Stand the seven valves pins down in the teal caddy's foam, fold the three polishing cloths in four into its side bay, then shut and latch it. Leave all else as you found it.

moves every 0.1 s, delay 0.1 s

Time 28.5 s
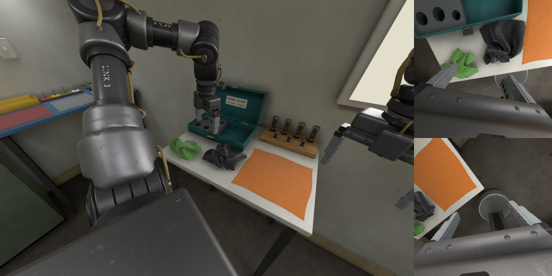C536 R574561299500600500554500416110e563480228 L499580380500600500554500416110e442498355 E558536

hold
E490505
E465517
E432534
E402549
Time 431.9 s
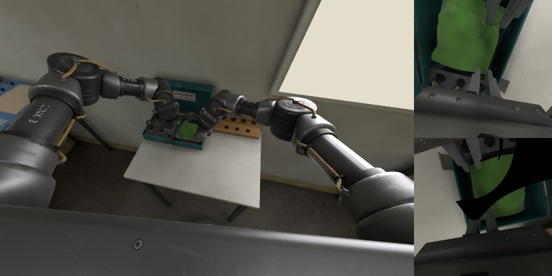C555 R485662363465593514521494598012e559579322 L461662368505600506480506402013e417558335 E505555

R500487499499500500500 L500488499
R500487499501500500505e505490503 L499488500501500500504
R500486500502500500500 L499486500
R500484500502500499500 L500485500502500500500
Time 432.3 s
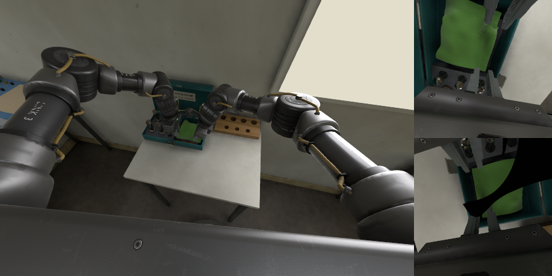C555 R485657362465593512521496598017e560576323 L461657367505600503480504402017e416554335 E505555

R500484500502500499500 L500485500
R500484500502500500503 L500484500502500499503
R500484501 L501483501
R501485500501500500500 L501484500502500500506
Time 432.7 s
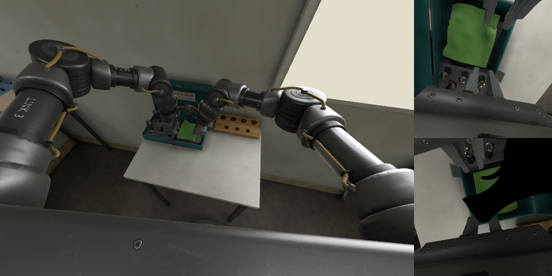C555 R485651362465593514521493597020e561572324 L461651368505600506480507402020e414550334 E505555

R502486500 L500483501503500500500
R505486499499500500500 L499483502504500499506
R509486499 L499482505504500499500
R512485499498500501504 L498480507505500499505e493484497
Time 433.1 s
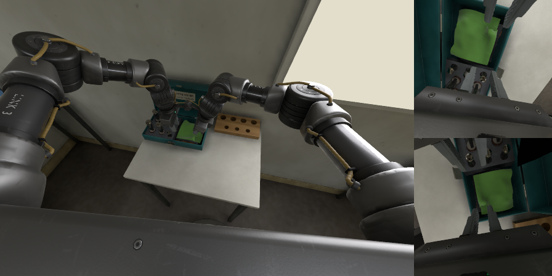C555 R486645363465593515521492597020e563568325 L461645368506599510480511403032e411546334 E505555

R516486499498500501500 L498479508506500499500
R519485499497500501505 L498479509506500498506
R521486499 L497479509507501498500
R521486499498500501500 L496479510507500499506
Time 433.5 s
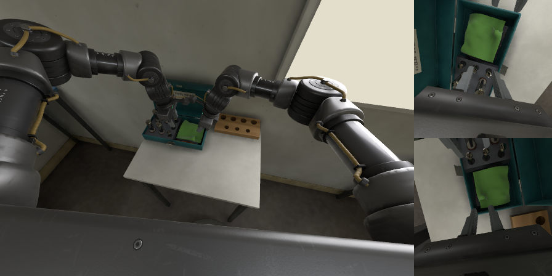C555 R491639362464593512521495598025e569565326 L460637371507598517480518404043e408540332 E505555

R522488499498500501500 L496481510507500499500
R521488499498500501503 L497482510506500499505
R520489499498499501500e518490499 L497483510506500499500
R518490499 L497485509505500499506
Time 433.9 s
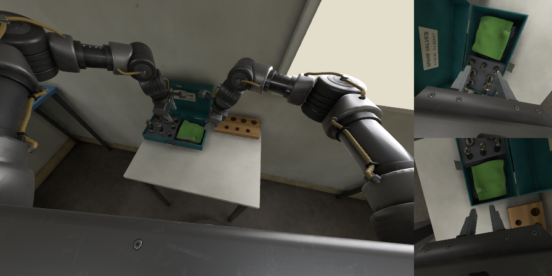C555 R500634362463592510522498598028e578563325 L459629375509596526480527406054e404536330 E505555

R515492499499500500500 L498488507504500499500
R511495499499500500500 L499490505503500499500
R506496500 L499494503502500499500
hold
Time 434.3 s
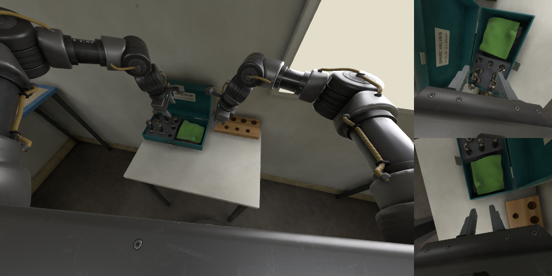C555 R506631362463592508521499598028e583560325 L458624378510594532481533408060e402534329 E505555

L500500500
hold
hold
L501496504500500501494
